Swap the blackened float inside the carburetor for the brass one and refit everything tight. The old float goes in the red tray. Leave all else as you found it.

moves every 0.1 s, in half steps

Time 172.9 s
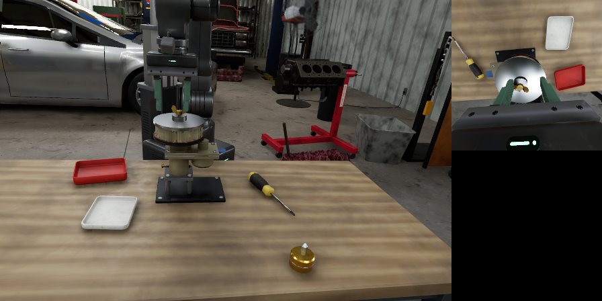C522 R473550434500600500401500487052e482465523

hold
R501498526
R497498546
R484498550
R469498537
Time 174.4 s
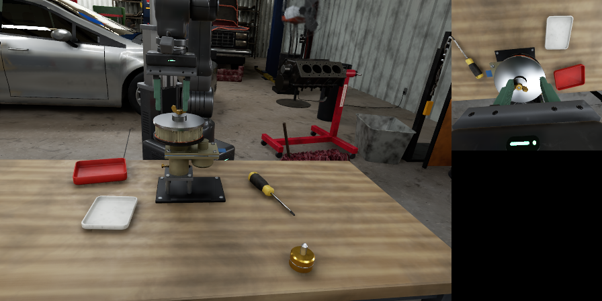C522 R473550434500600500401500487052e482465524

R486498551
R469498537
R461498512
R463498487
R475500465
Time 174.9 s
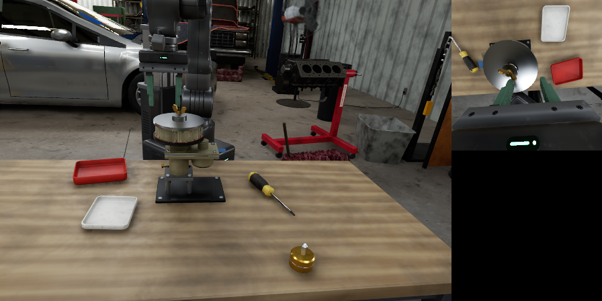C522 R466550442501600500401501487052e481464529

R493500452
R514500454
R531498468
R540498492
R539498513
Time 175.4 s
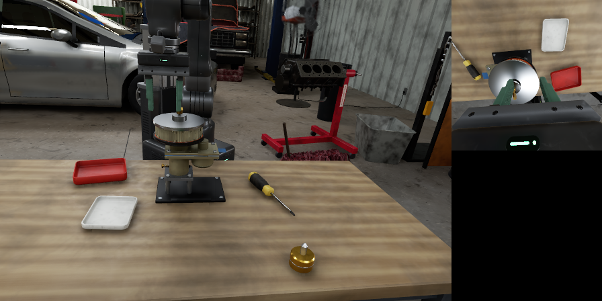C522 R470550432500600500401500487052e482466521

R524498518
R513498514
R518500509
R527500510
R519502517
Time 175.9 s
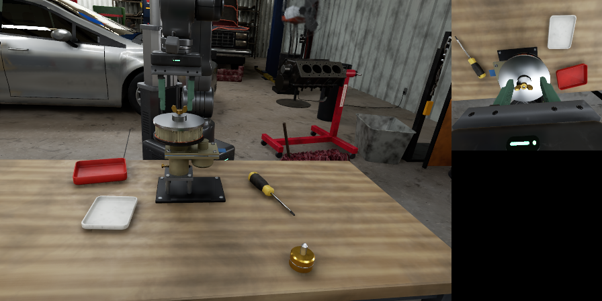C522 R477550435500600500401500487052e483465524

R505506524
R500510518
R500514509
hold
hold
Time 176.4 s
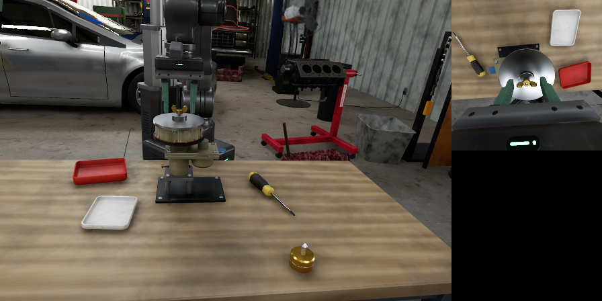C522 R477552439500600500401500487052e483465526

hold
R501500502500500500460
R500500500500500500460
R500500500500500500460
R501498502
R501498502500500500460
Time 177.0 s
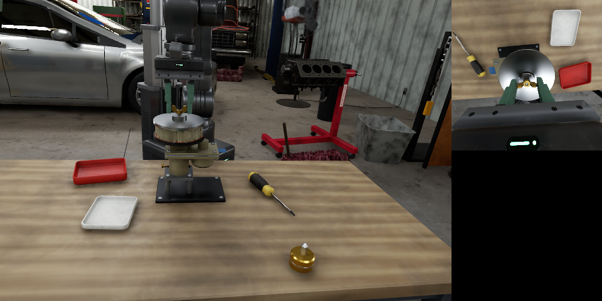C522 R477552438500600500401500487038e483465526

R501498502500500500490
R501498502500500500490
R501494502500500500490
R501492502
hold
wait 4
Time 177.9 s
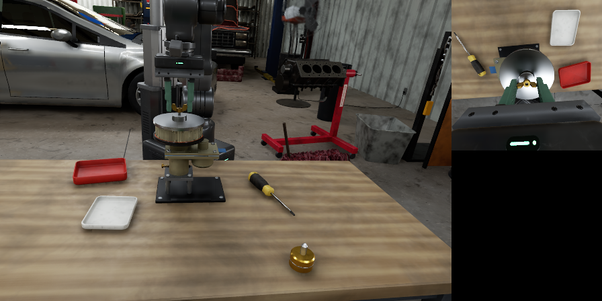C522 R477551438500600500401500487038e483465526

R501472502
R497450499
R487454491
R471478476
R453508456
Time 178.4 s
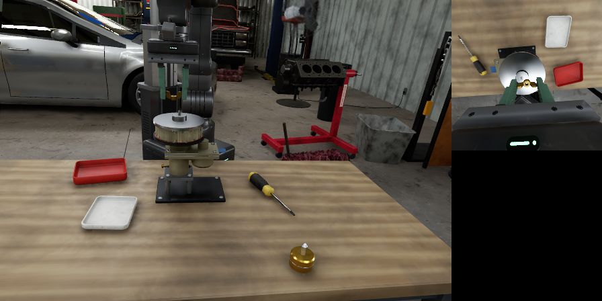C522 R473543435501600500401501487038e482465526

R437534441
R424552432
R420560429
R423570430
R429580438
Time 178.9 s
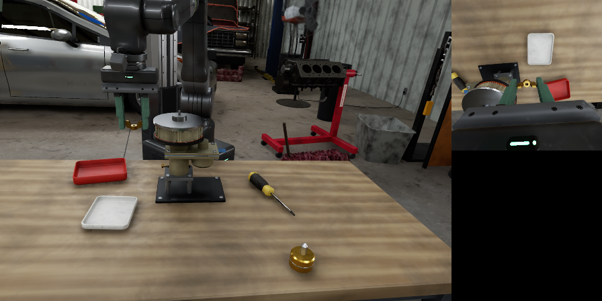C522 R453559416501600501401501487038e477471503

R439592447
R451604457
R466614470
R478620482
R489618492
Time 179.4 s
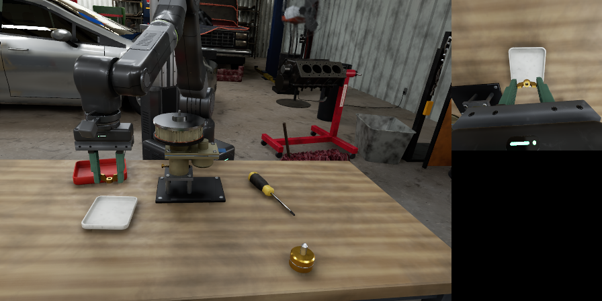C522 R442589407501600501401501487038e471482483

R496610497
R501586502
R502558504498500501513
R502528504
hold
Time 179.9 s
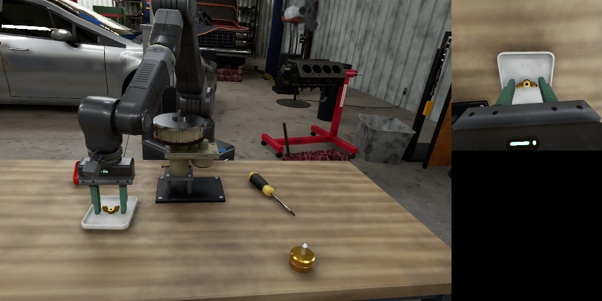C522 R442606407500600500401500487047e469489474

hold
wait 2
R500470500
R500436500
R501404502
R502384504
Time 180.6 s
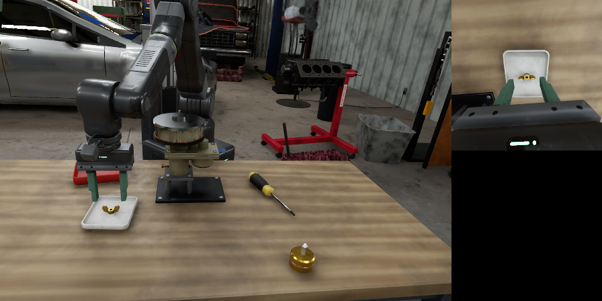C522 R442594407500600500401500487051e470485479

R509374509
R517374516
R532380529
R545388543
R562404557
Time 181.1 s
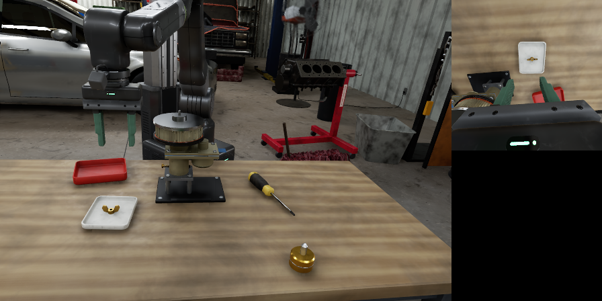C522 R448562412500600500401500487051e475474497

R574424569
R583442578
R587456581
R583468578
R574482567
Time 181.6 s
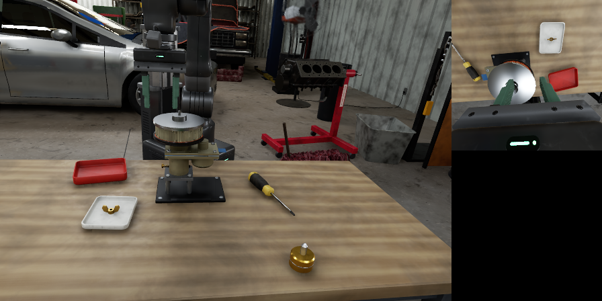C522 R470547432500600499401500487051e482466521

R551512547
R530540526
R512552512
R504548505500500500460
R501528502500500500460
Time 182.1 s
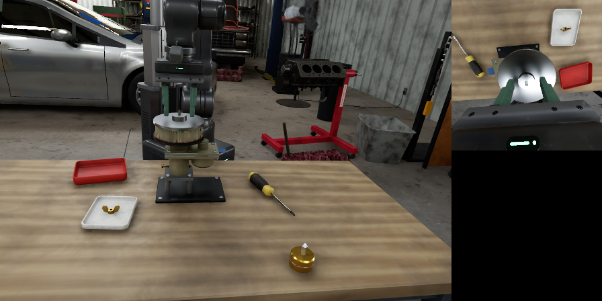C522 R477554439500600500401500487051e483465525

R501510502500500500460
R501500502500500500461
hold
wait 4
R501480502
R501456502
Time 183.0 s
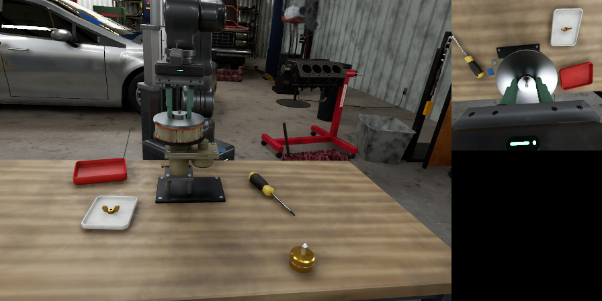C522 R477554439500600500401500487035e483465525

R501440502
R500436500
R502444486
R503460468
R505490440
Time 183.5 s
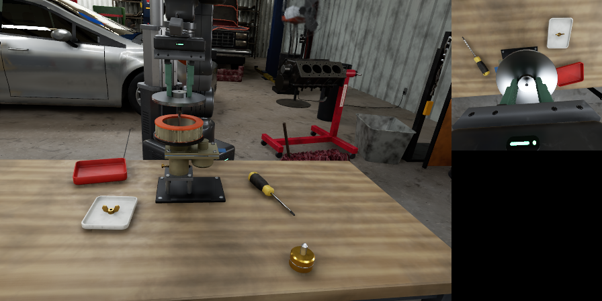C522 R477541434500600500401500487035e483465526

R507516417
R510532400
R511536391
R509544392
R509556396
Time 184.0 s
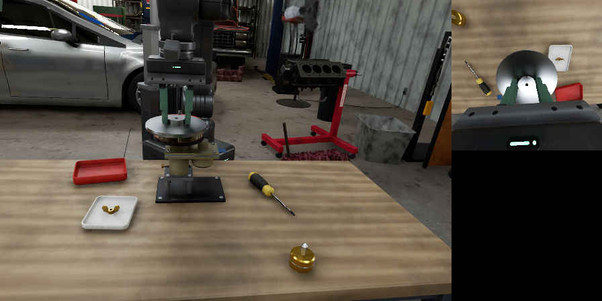C522 R480551406500600501401500487035e486473499

R507572408
R507584421
R505598440
R503608459
R501614478
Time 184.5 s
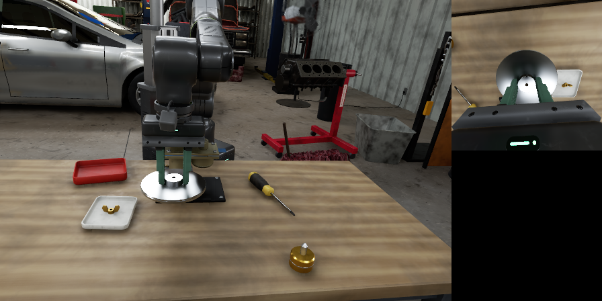C522 R481577388500600501401500487035e488487477

R500616491
R499612498
R499602503
R500578504
R500552504500500500517
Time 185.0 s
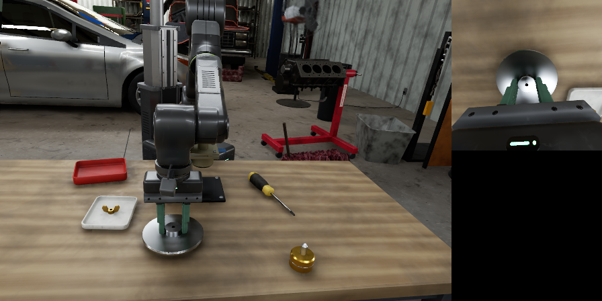C522 R481602387500600500401500487035e489496467

R499524503
hold
hold
hold
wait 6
R500496504
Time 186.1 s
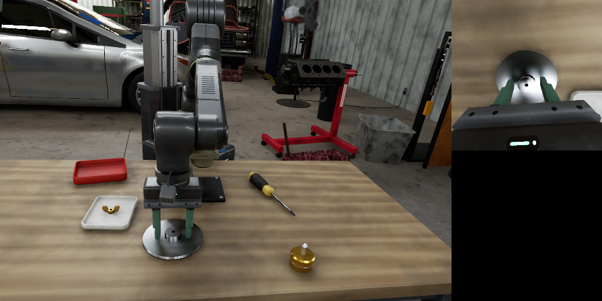C522 R481605387500600500401500487052e489497465

hold
hold
hold
R501470502
R501438502
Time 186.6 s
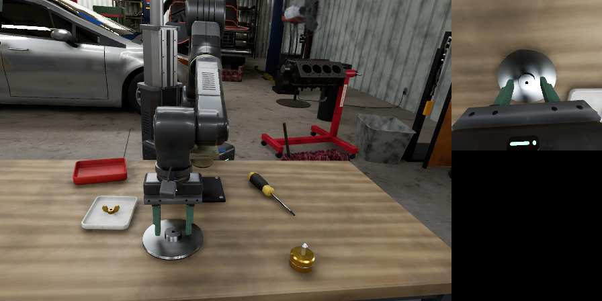C522 R481601387500600500401500487052e489496466

R497406508
R494388516
R489378529
R485382547500500500479
R478394566
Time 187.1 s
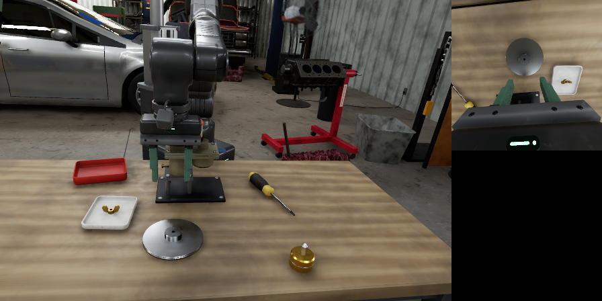C522 R479575393500600500401500487052e487484480

R473406583
R470422596
R466436607
R462446611
R463454610
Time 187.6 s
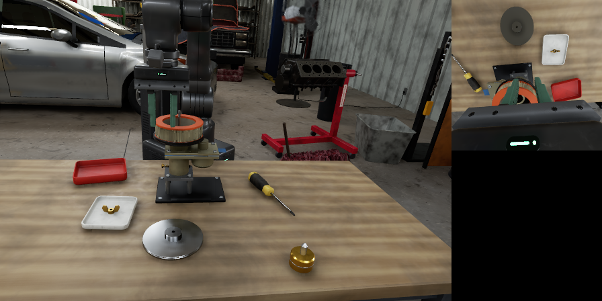C522 R470554422500600499401500487031e482470507

R469464599
R474478581
R483510552
R491542528
R497564512
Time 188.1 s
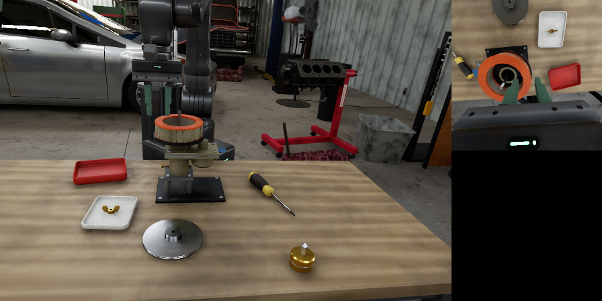C522 R465556437500600500401500487031e481465523

R500566504
R499552503
R498532501
R498518501
R499512503500500500469
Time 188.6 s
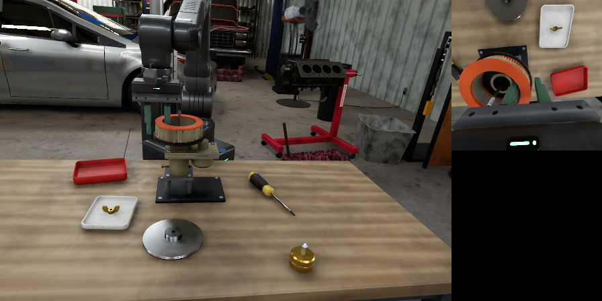C522 R464567437500600500401500487031e481466518

R501506502
hold
hold
hold
hold
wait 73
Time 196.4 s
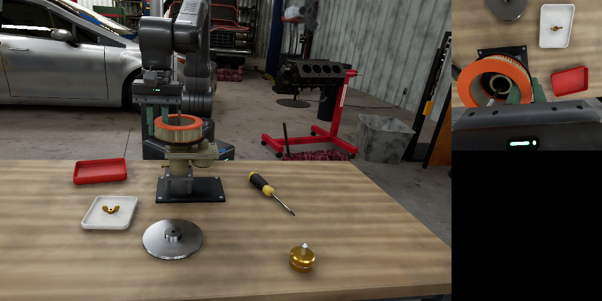C522 R464567437500600500401500487021e481466518

R501474502
R501446502
R501416502
R498402501
R485412496
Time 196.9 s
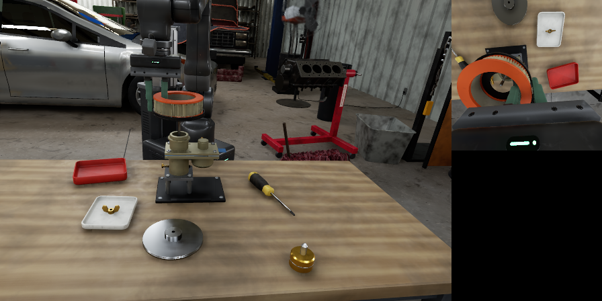C522 R464552437500600500401500487021e481465523

R466438489
R440478475
R418512466
R402534462
R395540461
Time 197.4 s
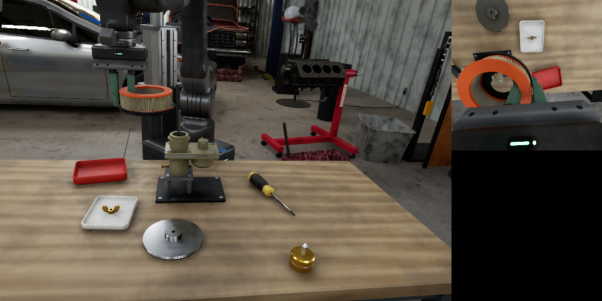C522 R443549429500600501401500487020e476467514

R392542458
R394544457
R394544457
R394546459
R395550461
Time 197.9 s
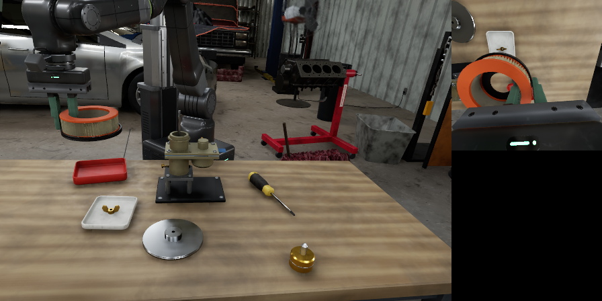C522 R414561417500600501401500487020e463477495

R400558461
R410572463
R421586469
R437598474
R453608480
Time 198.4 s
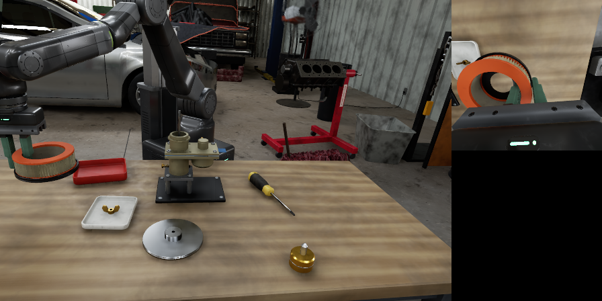C522 R393584409500600501401500487020e448492478

R473612489
R487606495
R497582499
R500556500498500501510
R503526501
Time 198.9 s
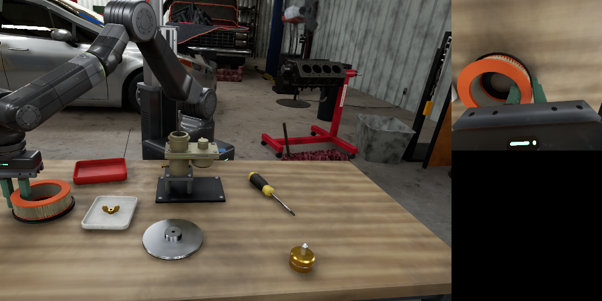C522 R389605407499600500401499487020e442502470

R503508501499500498500
hold
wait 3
R501498502
R501484502
R501458502
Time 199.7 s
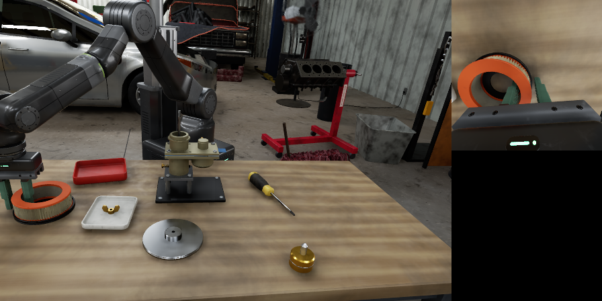C522 R389605407500600500401500487030e441502470

R504426503
R508400503
R518384505
R534382511
R551394518500484500500
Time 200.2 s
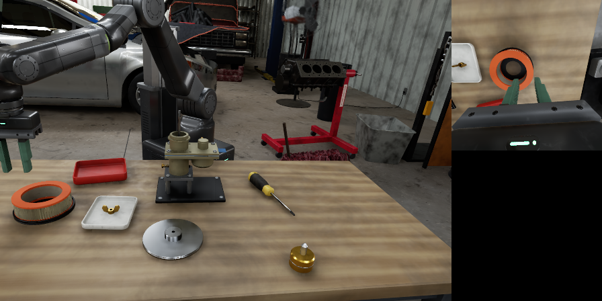C522 R393580408500600499401500487030e447492478

R568412523500454500500
R583430527502430499521
R597444532502418499500
R606458536500416500500
R614468539500420500500
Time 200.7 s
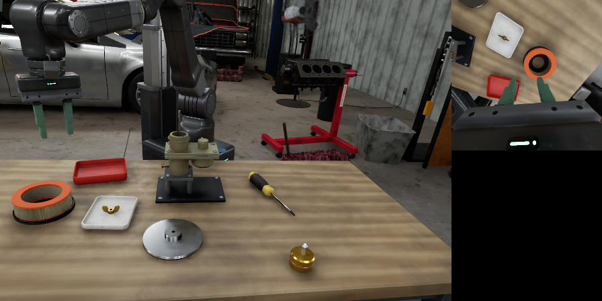C522 R416562416500600500426500432051e462478493

R615474538500422500500
R615476538500422500500
R616478540502422499500
R618476539502422499500
R617476538500422500500
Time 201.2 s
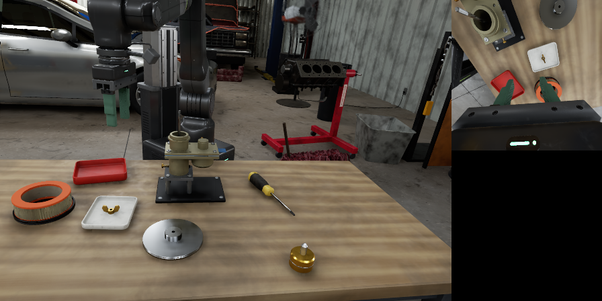C522 R447556426500600500491500400051e476469509

R616476540499422498500
R616476540501422497500
R615476538502422499500
R617478538500422500500
R618476539499422498500
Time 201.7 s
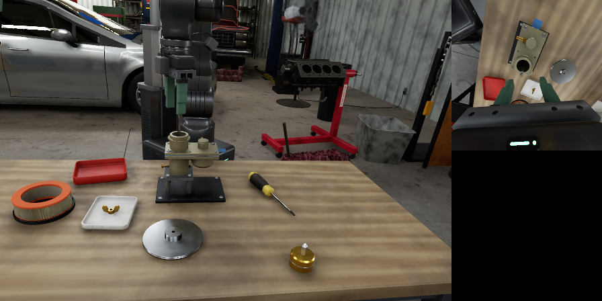C522 R478550436499600500560500420051e483465525

R616476540501422497500
R615476538502422499500
R617480538502420499500
R617484538501418497500
R607498536501416497500
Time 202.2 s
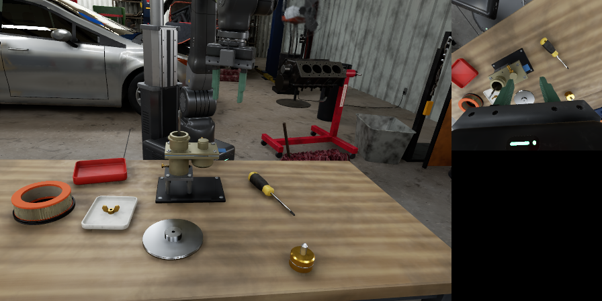C522 R506544445499600500597501475051e486464533

R597514532499416498500
R583540527499430498500
R573568523502458499500
R556594516502482499500
R533612509
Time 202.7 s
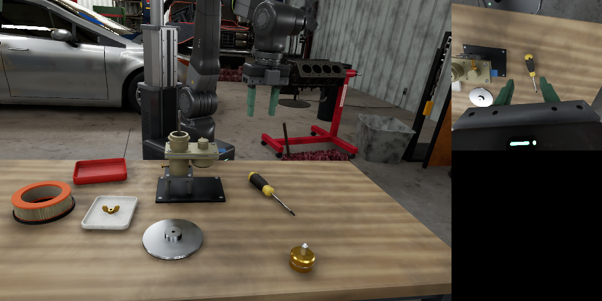C522 R531558453499600500594501533051e492465529

R513618505
R505614502
R501596502
R498570501
R498540501
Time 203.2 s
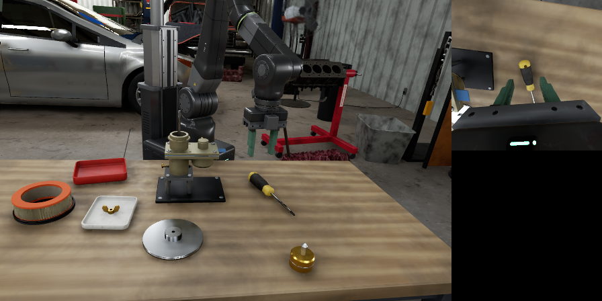C522 R533585453500600501594500533051e501468518

hold
R499502503
hold
hold
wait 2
R499498498
